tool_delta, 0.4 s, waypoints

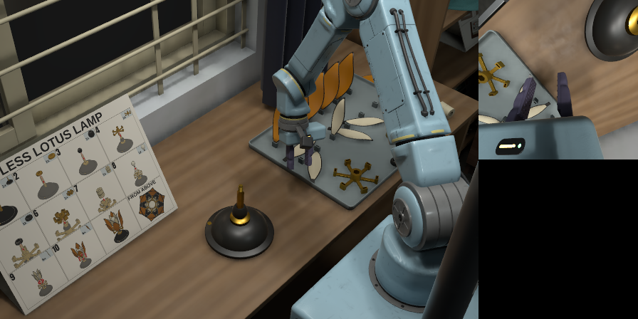R 143 1024 1110, 3 94 -35, -90 -13 -42, 37. Base. Camera 1139, 1 67 74, 100 -2 0

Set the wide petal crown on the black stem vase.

R516344509520467463500
